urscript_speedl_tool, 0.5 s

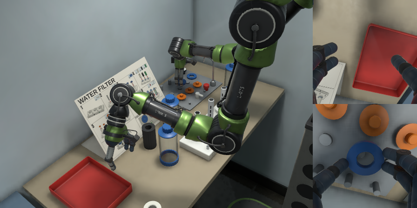R 70 904 1397, -1 100 -2, -23 -2 -97, 49, tips 0 -33 145, 12 34 146, -12 32 146. L -174 804 771, 2 100 3, -50 4 -87, 79, tips 0 49 146, 12 -48 147, -12 -48 147. Base. Camera 1774, -4 60 80, 100 6 0

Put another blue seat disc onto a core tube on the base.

speedl(in_tool([0.126, 0.224, -0.124, 0.01, 0.02, -0.49]), a=5) # right
rq_move(186) # right
set_thumb([0.000, 0.000, 0.000]) # right
set_index([0.000, 0.000, 0.000]) # right
set_middle([0.000, 0.000, 0.000]) # right
speedl(in_tool([0.001, 0.000, 0.000, 0.00, 0.00, 0.00]), a=5) # left
rq_move(94) # left
set_thumb([0.000, 0.000, 0.000]) # left
set_index([0.000, 0.000, 0.000]) # left
set_middle([0.000, 0.000, 0.000]) # left
set_base([0.000, 0.000, 0.000])
